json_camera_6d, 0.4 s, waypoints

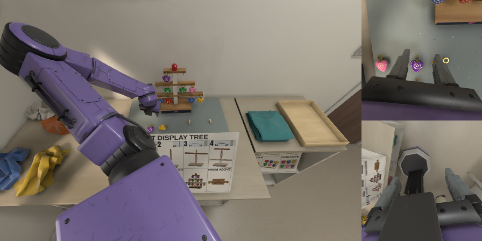R 378 233 222, 0 62 78, 54 66 -52, 94. L -157 -43 788, -7 31 95, 98 18 2, 49. Base. Head 57 52. Camera 710, 0 -62 -78
{"right": {"position": [0.378, 0.233, 0.222], "rotation": [0.841, -0.423, 0.336, 0.541, 0.659, -0.523], "gripper": 0.094}, "left": {"position": [-0.157, -0.043, 0.788], "rotation": [0.166, -0.932, 0.321, 0.983, 0.181, 0.017], "gripper": 0.049}, "base": [0.000, 0.000, 0.000], "head": [1.001, 0.899]}

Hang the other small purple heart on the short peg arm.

{"right": {"position": [0.377, 0.233, 0.222], "rotation": [0.841, -0.423, 0.336, 0.540, 0.659, -0.524], "gripper": 0.094}, "left": {"position": [-0.178, 0.013, 0.804], "rotation": [0.044, -0.782, 0.622, 0.999, 0.037, -0.024], "gripper": 0.049}, "base": [0.000, 0.000, 0.000], "head": [1.001, 0.899]}
